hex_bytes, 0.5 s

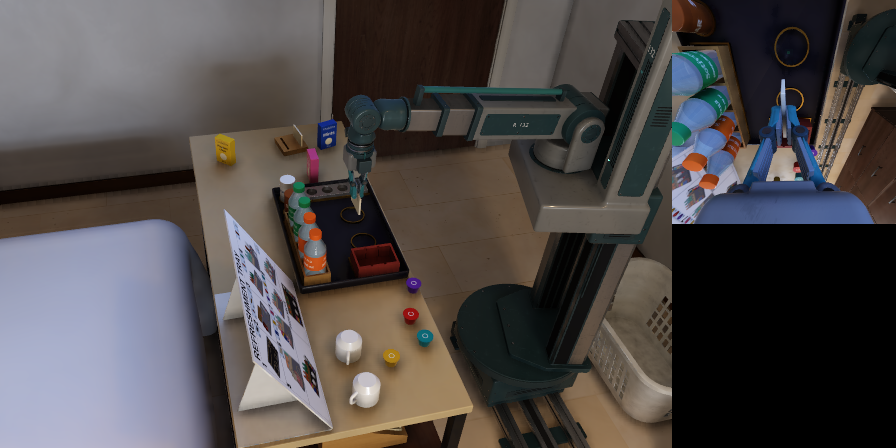R 92 1074 1367, 0 100 1, 96 0 28, 4. Base. Camera 1225, 2 66 75, 100 -4 0

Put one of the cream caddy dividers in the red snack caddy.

31B90E9508097F985BFEA800800800
